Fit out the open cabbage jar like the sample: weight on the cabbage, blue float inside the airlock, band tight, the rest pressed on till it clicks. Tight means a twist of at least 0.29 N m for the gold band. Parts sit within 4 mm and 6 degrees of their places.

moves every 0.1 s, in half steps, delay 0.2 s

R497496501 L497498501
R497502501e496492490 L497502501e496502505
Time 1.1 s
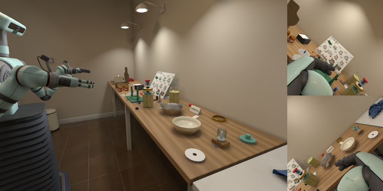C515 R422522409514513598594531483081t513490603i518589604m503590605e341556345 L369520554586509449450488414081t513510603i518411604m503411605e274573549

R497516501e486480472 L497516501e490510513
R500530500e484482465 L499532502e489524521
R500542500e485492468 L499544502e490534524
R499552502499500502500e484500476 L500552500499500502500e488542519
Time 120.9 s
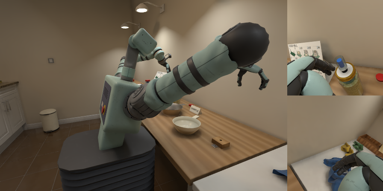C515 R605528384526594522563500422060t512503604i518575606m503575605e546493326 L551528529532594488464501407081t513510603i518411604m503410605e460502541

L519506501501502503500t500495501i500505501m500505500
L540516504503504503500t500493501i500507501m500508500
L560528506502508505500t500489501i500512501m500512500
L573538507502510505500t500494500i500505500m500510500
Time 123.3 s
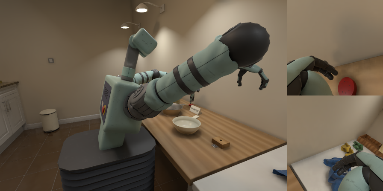C515 R605528384526594522563500422060t512503604i518575606m503575605e546493326 L604591535500600500447500415059t513496605i518425606m504425605e517529520

L502502510501488498500
L504508512500482500500t500498500m500501500
L504512512500482500500t500500499m500502500
L502518510501488498500t500499500m500501500
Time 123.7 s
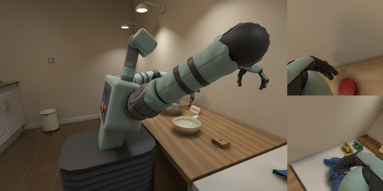C515 R605528385526594522563500422060t512503604i518575606m503575605e546493326 L604592537500600500452500412059t513496605i518425606m504425605e520531517

L501524507501494498500t500495500i500503500m500503500
L498524504t500497500m500502500
L496520500500498500500t500496500m500505500
L496512500t500496500i500503500m500505500
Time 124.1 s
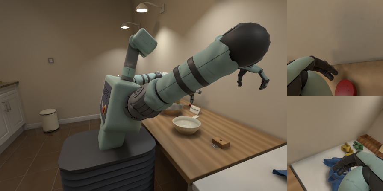C515 R605528384526594522563500422060t512503604i518575606m503575605e546493326 L606597539500600500459500409055t513494605i518426606m504427605e522536515

L496504498t500496500i500503500m500505500
Lt500496500m500505500
Lt500496500i500504500m500505500
Lt500496500m500505500
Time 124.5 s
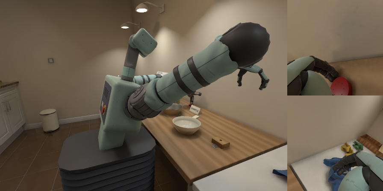C515 R605528384526594522563500422060t512503604i518575606m503575605e546493326 L606600539500600500460500408047t513490605i518429606m504432605e522537514

Lm500505500
Lt500501500i500504500m500499500
Li500504500m500499500
L496496500i500505500
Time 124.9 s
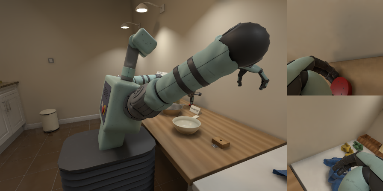C515 R605528384526594522563500422060t512503604i518575606m503575605e546493326 L606600539500600500460500408043t513489605i518432606m504436605e522537514

L494476500
L492452499i500506500
L484428498i500507500
L476412494500498500500
L467402495t500496500i500502499m500501500
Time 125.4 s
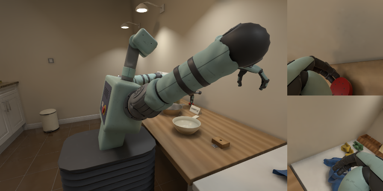C515 R605528385526594522563500422060t512503604i518575606m503575605e546493326 L605594539500600500460500408042t513490605i518437606m504435605e520530517

L463398495500496500500t500490499i500503498m500503499
L463396495t501485498i500505498m500504499
L462396497499496502500t501487498i500507498
L459396500499496502500i500509499m500504500
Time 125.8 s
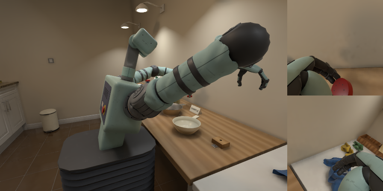C515 R605528384526594522563500422060t512503604i518575606m503575605e546493326 L599573538501600501462501408039t513489605i518438605m504436605e513515521

L457396504501496503500
L455398509501494503500i499509499m500504499
L451402519499494502500t501489499
L446410532499494502500
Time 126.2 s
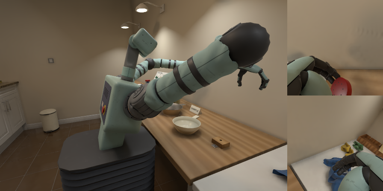C515 R605528385526594522563500422060t512503604i518575606m503575605e546493326 L590550539500600501464501407038t513488604i518438605m503437605e504502522

L441422547501492503500
L447446565502490501500
L458470576500490500500
L472496562
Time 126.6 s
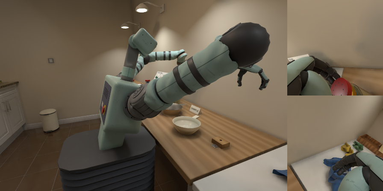C515 R605528384526594522563500422060t512503604i518575606m503575605e546493326 L579532547500600501470501405038t513489604i518439605m503437605e495495525

L486512540502496501500
L492510518
hold
hold
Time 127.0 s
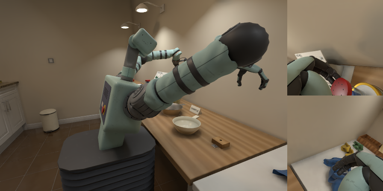C515 R605528385526594521563500422060t512503604i518575606m503575605e546493326 L574533559499600501474501403038t513489604i518439605m503437605e492497528

hold
hold
hold
L497514497503500503500
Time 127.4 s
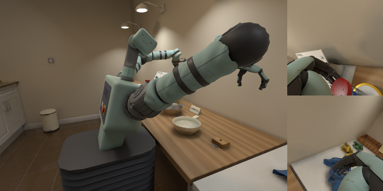C515 R605528385526594522563500422060t512503604i518575606m503575605e546493326 L573533559499600501474501403038t513489604i518439605m503437605e492497528

L498528495507500505500
L497528497505500504500
L496520498t501491499i500506499m500502500
L496510498t500497500i500502500m500501500
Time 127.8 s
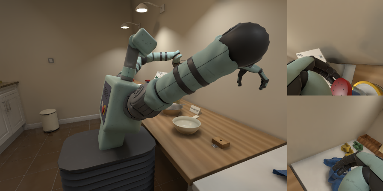C515 R605528385526594522563500422060t512503604i518575606m503575605e546493326 L573538558496600504474503403038t513489604i518439605m503437605e493498528

Lt500501500i500499500m500499500
Lt500501500i500499500m500499500
Lt500502500i500498500m500498500
Lt500502500i500498500m500497500
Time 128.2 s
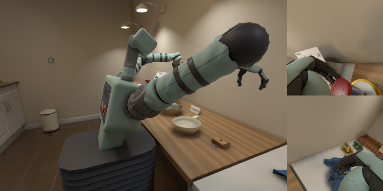C515 R605528385526594522563500422060t512503604i518575606m503575605e546493326 L573539558496600504474503403041t513490604i518437606m503436605e493499529

Lt500506500i500493500m500494500
Lt500505500i500491500m500493500
Lt500502500m500494500
hold
